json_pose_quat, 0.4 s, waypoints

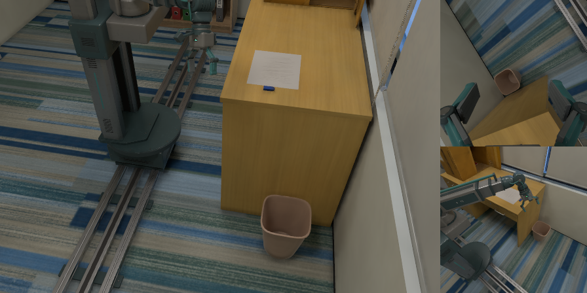R 467 -474 956, 9 -43 -90, -80 50 -32, 96. Base. Camera 716 -1536 1674, -12 71 -70, 98 18 1
{"arm": {"position": [0.467, -0.474, 0.956], "rotation": [0.063, 0.450, -0.864, 0.215], "gripper": 0.096}, "base": [0.000, 0.000, 0.000]}

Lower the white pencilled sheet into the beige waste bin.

{"arm": {"position": [0.564, -0.378, 0.923], "rotation": [0.057, 0.641, -0.700, 0.310]}}
